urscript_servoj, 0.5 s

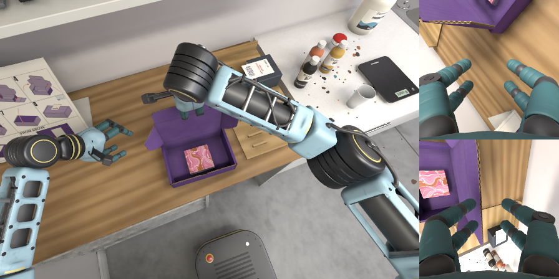R joints 88 -4 -62 58 49 -97 52, 620 34 1200, 45 0 -89, 89 0 45, 34, tips 19 -25 131, 19 25 131, -19 25 131, -19 -25 131. L joints 67 51 -59 76 95 -71 -30, 615 248 1080, 30 -49 -82, -57 59 -57, 48, tips 19 32 131, 19 -32 131, -19 -33 131, -19 32 131. Torso joints 796. Base. Camera 316 75 1638, 36 -13 -92, -31 -95 1
servoj([1.5374, -0.0661, -1.0783, 1.0167, 0.8617, -1.6919, 0.9099]) # right
rq_move(177) # right
set_thumb([0.019, -0.025, 0.131]) # right
set_index([0.019, 0.025, 0.131]) # right
set_middle([-0.019, 0.025, 0.131]) # right
set_ring([-0.019, -0.025, 0.131]) # right
servoj([1.1722, 0.8907, -1.0309, 1.3328, 1.6635, -1.2373, -0.5241]) # left
rq_move(145) # left
set_thumb([0.019, 0.032, 0.131]) # left
set_index([0.019, -0.032, 0.131]) # left
set_middle([-0.019, -0.033, 0.131]) # left
set_ring([-0.019, 0.032, 0.131]) # left
set_torso([0.796])
set_base([0.000, 0.000, 0.0000])

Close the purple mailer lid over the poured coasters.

servoj([1.5078, -0.0511, -1.0813, 1.0397, 0.8603, -1.6863, 0.9175]) # right
rq_move(202) # right
set_thumb([0.019, -0.020, 0.130]) # right
set_index([0.019, 0.019, 0.131]) # right
set_middle([-0.019, 0.020, 0.131]) # right
set_ring([-0.019, -0.019, 0.131]) # right
servoj([1.1738, 0.8886, -1.0320, 1.3306, 1.6625, -1.2403, -0.5232]) # left
set_index([0.019, -0.033, 0.131]) # left
set_base([0.000, 0.000, -0.0003])
